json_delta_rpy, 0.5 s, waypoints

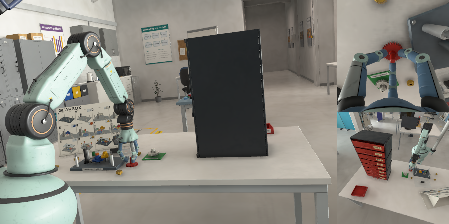R 442 74 33, -1 0 -100, 40 91 0, 28, tips 0 -22 146, 19 11 147, -19 11 146. Base. Camera -524 -1008 472, 75 64 -16, 63 -77 -12

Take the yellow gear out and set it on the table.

{"arm": {"position": {"x": -5.3, "y": 20.9, "z": 48.9}, "rotation": {"roll": -0.5, "pitch": -0.2, "yaw": -8.9}, "thumb": {"thumb_x": 0.0, "thumb_y": -0.5, "thumb_z": -0.1}, "index": {"index_x": 0.9, "index_y": 0.5, "index_z": 0.2}, "middle": {"middle_x": -0.4, "middle_y": 0.4, "middle_z": 0.2}}, "base": {"forward": -0.1, "left": -0.1, "turn_left": 0.0}}
